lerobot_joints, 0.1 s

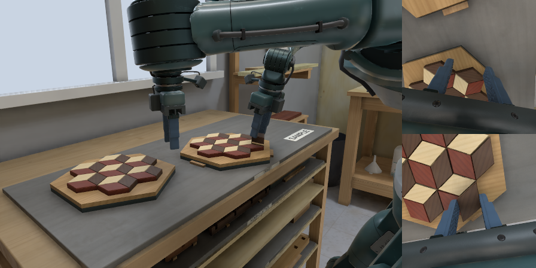R joints 92 25 -108 121 -111 78 -73, 377 -59 77, 24 -3 -97, -13 -99 0, 35. L joints 84 44 -90 96 85 -87 -74, 484 206 105, 0 0 -100, -80 60 0, 51. Torso joints 430. Base. Camera 40 715 314, 55 -79 -28, -82 -57 -2
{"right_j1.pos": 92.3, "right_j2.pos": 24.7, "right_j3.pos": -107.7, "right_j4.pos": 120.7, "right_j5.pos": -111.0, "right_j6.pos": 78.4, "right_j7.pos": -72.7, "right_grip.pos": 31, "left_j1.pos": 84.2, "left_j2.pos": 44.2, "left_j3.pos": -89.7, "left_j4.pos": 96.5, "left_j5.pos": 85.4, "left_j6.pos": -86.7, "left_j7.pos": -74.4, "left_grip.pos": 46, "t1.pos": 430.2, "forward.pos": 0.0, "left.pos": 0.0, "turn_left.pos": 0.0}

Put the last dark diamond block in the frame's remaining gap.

{"right_j1.pos": 91.4, "right_j2.pos": 24.8, "right_j3.pos": -108.6, "right_j4.pos": 120.4, "right_j5.pos": -112.5, "right_j6.pos": 77.6, "right_j7.pos": -73.0, "right_grip.pos": 0, "left_j1.pos": 84.2, "left_j2.pos": 44.2, "left_j3.pos": -89.7, "left_j4.pos": 96.5, "left_j5.pos": 85.4, "left_j6.pos": -86.7, "left_j7.pos": -74.4, "left_grip.pos": 46, "t1.pos": 430.2, "forward.pos": 0.0, "left.pos": 0.0, "turn_left.pos": 0.0}
